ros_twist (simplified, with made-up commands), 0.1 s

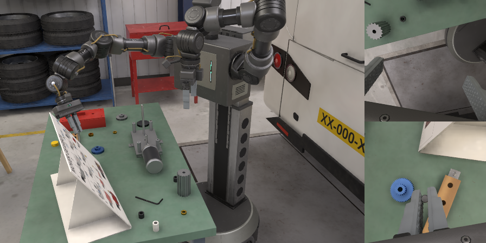R 696 -162 958, -3 53 -85, 100 8 1, 8. L 443 249 1147, 0 0 -100, -84 -54 0, 110. Base. Camera 1262 1070 1633, -62 -65 -45, -72 69 -1

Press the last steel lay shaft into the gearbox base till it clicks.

right_twist: {linear: {x: -0.222, y: 0.104, z: 0.000}, angular: {x: -0.04, y: 0.06, z: 0.70}}
right_gripper: {position: 0.000}
left_twist: {linear: {x: 0.000, y: 0.000, z: 0.000}, angular: {x: 0.00, y: 0.00, z: 0.00}}
left_gripper: {position: 0.110}
cmd_vel: {linear: {x: 0.000, y: 0.000}, angular: {z: 0.00}}
